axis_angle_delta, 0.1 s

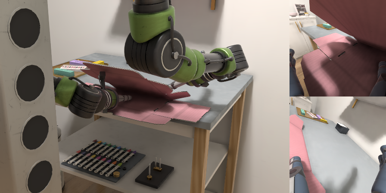R 549 -130 852, 66 71 -23, 70 -47 54, 126, tips 0 -98 132, 12 100 130, -12 100 130. L 371 99 774, 67 69 -29, 69 -71 -8, 126, tips 0 103 126, 12 -101 129, -12 -102 129. Base. Camera -512 -556 1170, 83 45 -34, 48 -88 2

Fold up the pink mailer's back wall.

right position: -0.7 0.2 -1.3; rotation: -0.84 -0.40 0.36 1.9; thumb: 0.0 -1.7 -2.0; index: 0.0 0.2 -0.1; middle: 0.0 0.2 -0.1
left position: 0.1 0.1 -0.8; rotation: 0.73 0.68 0.10 4.1; thumb: 0.0 0.4 -0.3; index: 0.0 -0.1 -0.1; middle: 0.0 0.1 0.0
base: 0.0 0.0 0.0
